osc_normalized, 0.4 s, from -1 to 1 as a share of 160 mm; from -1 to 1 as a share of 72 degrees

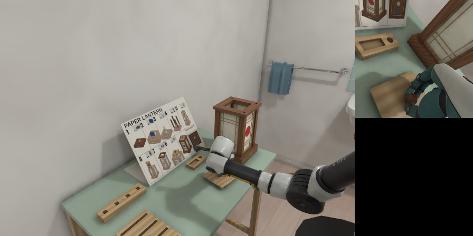R 474 -493 37, 0 0 -100, 25 -97 0, 14, tips 15 31 124, 23 59 126, 6 61 125, -10 40 61, -21 40 54. Base. Camera 169 326 714, 48 -77 -43, -85 -52 -4

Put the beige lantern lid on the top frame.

[0.018, -0.026, 0.343, 0.000, 0.000, 0.000, 0.99, 0.005, 0.013, -0.006, -0.002, -0.012, -0.009, 0.001, -0.007, -0.010, 0.001, 0.005, -0.014, -0.002, 0.005, -0.006, 0.000, 0.000, 0.000]
